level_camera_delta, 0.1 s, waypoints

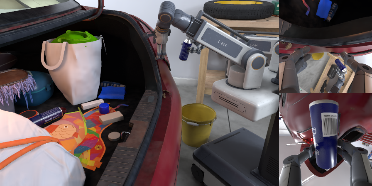R 298 389 1515, -88 5 -47, 46 32 -83, 49, tips 0 -32 145, 12 34 147, -12 33 146. L 81 306 1151, -11 78 62, -20 -63 75, 80, tips 0 49 145, 12 -48 147, -12 -48 147. Camera 1193, -1 43 90, 100 2 0

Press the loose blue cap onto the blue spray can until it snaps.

R479519500506506487485t500530489i500475493m500475493 L457527441487505508501t500500500i500499500m500499500
